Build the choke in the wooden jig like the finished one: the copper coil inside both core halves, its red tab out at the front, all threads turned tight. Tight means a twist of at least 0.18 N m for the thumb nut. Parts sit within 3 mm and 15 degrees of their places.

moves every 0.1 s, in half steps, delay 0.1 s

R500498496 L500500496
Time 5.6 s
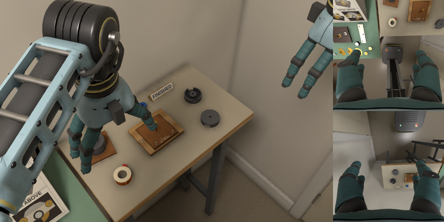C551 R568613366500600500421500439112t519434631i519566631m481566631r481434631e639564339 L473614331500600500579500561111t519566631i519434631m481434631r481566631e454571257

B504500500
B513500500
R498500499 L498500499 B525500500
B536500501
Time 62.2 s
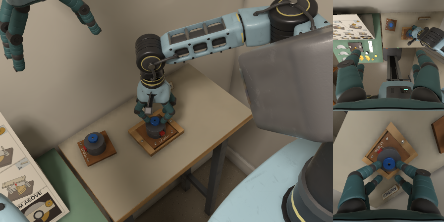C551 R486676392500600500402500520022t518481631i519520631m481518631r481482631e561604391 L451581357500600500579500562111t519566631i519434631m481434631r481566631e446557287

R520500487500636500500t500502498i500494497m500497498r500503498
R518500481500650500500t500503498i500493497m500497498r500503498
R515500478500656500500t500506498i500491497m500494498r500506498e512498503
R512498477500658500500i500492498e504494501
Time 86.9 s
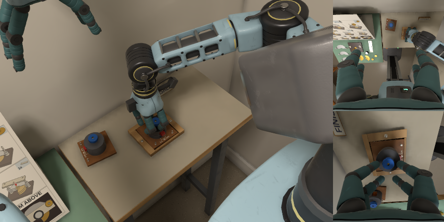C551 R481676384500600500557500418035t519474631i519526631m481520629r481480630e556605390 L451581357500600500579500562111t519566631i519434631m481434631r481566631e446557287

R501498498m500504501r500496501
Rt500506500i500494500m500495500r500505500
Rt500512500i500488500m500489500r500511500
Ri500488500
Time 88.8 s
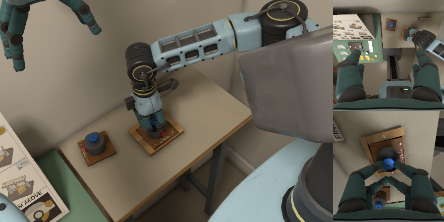C551 R481676385500600500542500409018t519483630i519517631m481505626r481495626e555605390 L451581357500600500579500562111t519566631i519434631m481434631r481566631e446557287

hold
R501498498
R501498498500502500500
hold
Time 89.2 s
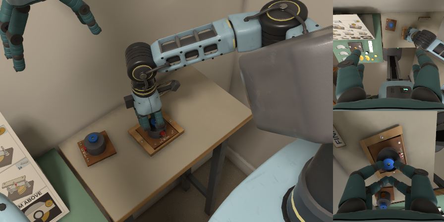C551 R481676385500600500538500407018t519483630i519517631m481505626r481495626e555605390 L451581357500600500579500562111t519566631i519434631m481434631r481566631e446557287

R501498498500504500500
R500498500500518500500
R499498504500534500500
R500498506502548501500
R500498506502556501500
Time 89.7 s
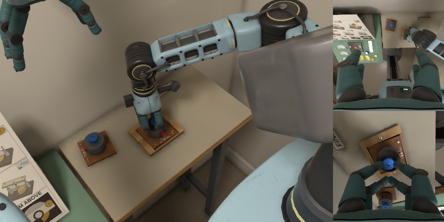C551 R480677385500600500528500404018t519483630i519518631m481505626r481495626e555606390 L451581357500600500579500562111t519566631i519434631m481434631r481566631e446557287

R500498506502558501500
R501498507500558500500
R501498507500558500500
R501498507500558500500
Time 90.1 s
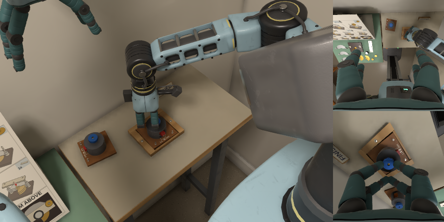C551 R480677387500600500498500400018t519483630i519517631m481505626r481495626e555606390 L451581357500600500579500562111t519566631i519434631m481434631r481566631e446557287

R503498508500560500500
R503498508502556501500
R502498505502542501500
hold
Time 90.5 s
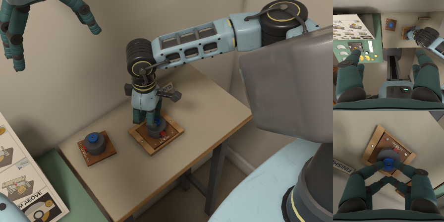C551 R481677388500600500468500405018t518484630i519518631m481505626r481495626e556606390 L451581357500600500579500562111t519566631i519434631m481434631r481566631e446557287

hold
hold
Rt500530483i500455465
R501498498500502500500
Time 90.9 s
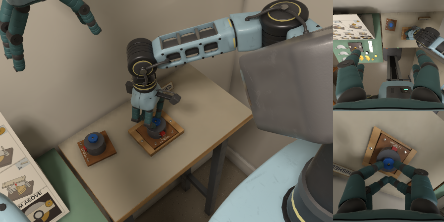C551 R481676389500600500462500408018t518483630i519517631m481505626r481495626e556606390 L451581357500600500579500562111t519566631i519434631m481434631r481566631e446557287

Rt500524489i500463477m500476483r500525483
Rt501509497i500486494m500491495r500509495
R501496498t501499500i500501500m500501500r500499500
R501494498t501497500i500503500m500503500r500497500
R501490498t500495500i500504500m500505500r500496500
R501478498t500482500i500517500m500522503r500478503
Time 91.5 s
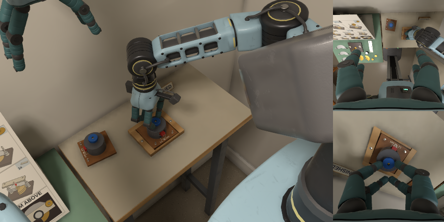C551 R481676389500600500461500408025t518480630i519521631m481508626r481492627e556606390 L451581357500600500579500562111t519566631i519434631m481434631r481566631e446557287

R505458498t500480501i500519500m500527505r500473504
R517428500t500486501i500514500m500524504r500475504
R535400503m500515502
R558386506r500492501e557446514
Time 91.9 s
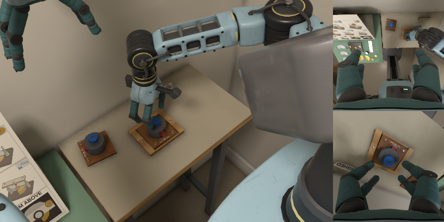C551 R482667389500600500461500408059t518462631i519537631m481534631r481466631e559602391 L451581357500600500579500562111t519566631i519434631m481434631r481566631e446557287

R575386507m500504500r500496500e570444513
R575406507
R561430505
R540456503m500501500
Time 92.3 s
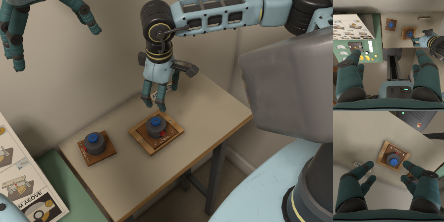C551 R493652390499600501461500408060t518462631i519538631m481537631r481462631e570594393 L451581357500600500579500562111t519566631i519434631m481434631r481566631e446557287

hold
hold
hold
hold
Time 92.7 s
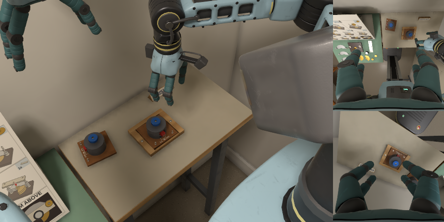C551 R495649391500600500461500408060t518462631i519538631m481537631r481462631e572593393 L451581357500600500579500562111t519566631i519434631m481434631r481566631e446557287

hold
hold
R501500498
hold
R501502498
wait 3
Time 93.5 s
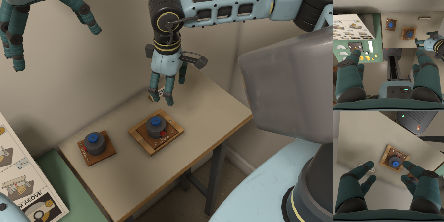C551 R495649391500600500461500408060t518462631i519538631m481537631r481462631e572593393 L451581357500600500579500562111t519566631i519434631m481434631r481566631e446557287

hold
hold
hold
hold
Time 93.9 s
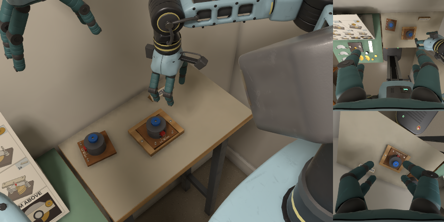C551 R495649391500600500461500408060t518462631i519538631m481537631r481462631e572593393 L451581357500600500579500562111t519566631i519434631m481434631r481566631e446557287

hold
hold
hold
hold
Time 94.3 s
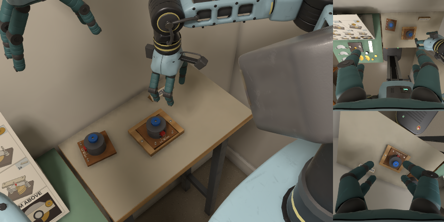C551 R495649391500600500461500408060t518462631i519538631m481537631r481462631e572593393 L451581357500600500579500562111t519566631i519434631m481434631r481566631e446557287

done
